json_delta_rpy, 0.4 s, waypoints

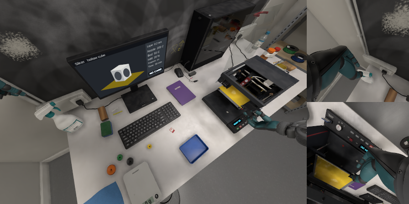R 562 -511 150, 78 61 -13, -10 -8 -99, 17, tips 15 24 124, 15 69 125, 6 43 75, -10 40 66. L 361 549 394, 22 -10 -97, 11 -99 13, 9, tips 15 -30 124, 15 -64 126, 6 -44 74, -10 -40 65. Base. Camera 226 10 714, 49 8 -87, 16 -99 0

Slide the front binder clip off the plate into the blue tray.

{"right": {"position": {"x": 25.1, "y": 18.6, "z": 0.9}, "rotation": {"roll": 0.0, "pitch": 0.0, "yaw": -0.1}, "grip": 0.17, "thumb": {"thumb_x": 0.1, "thumb_y": -0.1, "thumb_z": 0.0}, "index": {"index_x": -0.3, "index_y": 0.3, "index_z": 0.0}, "middle": {"middle_x": -0.1, "middle_y": -0.1, "middle_z": 0.0}, "ring": {"ring_x": 0.0, "ring_y": 0.0, "ring_z": 0.3}}, "left": {"position": {"x": -0.6, "y": -0.1, "z": -0.3}, "rotation": {"roll": -0.1, "pitch": -0.1, "yaw": 0.1}, "grip": 0.08, "thumb": {"thumb_x": 0.2, "thumb_y": 0.0, "thumb_z": 0.2}, "index": {"index_x": -0.2, "index_y": -0.2, "index_z": -0.2}, "middle": {"middle_x": -0.1, "middle_y": -0.2, "middle_z": 0.1}, "ring": {"ring_x": 0.0, "ring_y": 0.1, "ring_z": -0.5}}, "base": {"forward": -0.1, "left": 0.0, "turn_left": 0.0}}
